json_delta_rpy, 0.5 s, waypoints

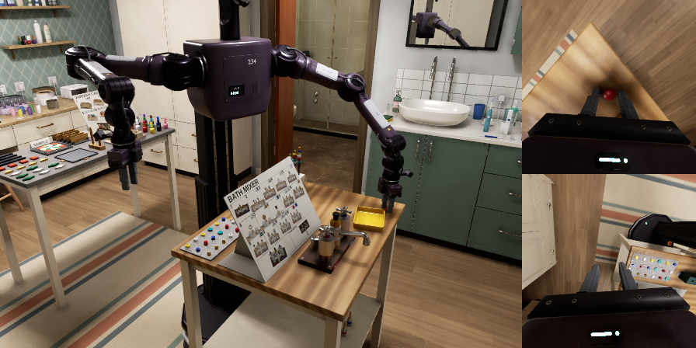R 204 -468 311, 0 0 -100, -64 77 0, 36. L 435 508 15, 0 0 -100, 92 -39 0, 35. Base. Camera 1337 -781 814, -75 53 -40, 58 81 -1

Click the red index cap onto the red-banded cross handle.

{"right": {"position": {"x": 0.3, "y": 0.3, "z": 0.1}, "rotation": {"roll": 0.0, "pitch": -0.3, "yaw": -0.3}}, "left": {"position": {"x": 0.4, "y": 0.4, "z": 0.3}, "rotation": {"roll": -0.1, "pitch": 0.2, "yaw": 0.6}, "grip": 0.14}, "base": {"forward": -0.1, "left": 0.0, "turn_left": 0.0}}
